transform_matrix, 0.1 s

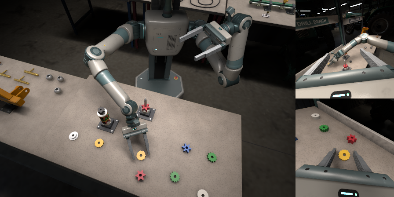R 896 -180 26, 74 22 -64, 28 -96 0, 71. L 526 50 420, 34 -90 -26, -93 -36 1, 128. Base. Camera 1107 -151 872, -56 1 -83, 2 100 0
right matrix: 0.612 0.283 0.739 0.896 0.182 -0.959 0.217 -0.180 0.770 0.002 -0.638 0.026; gripper: 0.071
left matrix: 0.106 -0.933 0.344 0.526 -0.238 -0.359 -0.902 0.050 0.965 0.014 -0.260 0.420; gripper: 0.128
base: 0.000 0.000 0.000

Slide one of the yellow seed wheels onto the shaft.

right matrix: 0.612 0.284 0.739 0.896 0.182 -0.959 0.218 -0.180 0.770 0.001 -0.638 0.020
left matrix: 0.105 -0.933 0.344 0.527 -0.238 -0.359 -0.902 0.050 0.966 0.013 -0.259 0.420
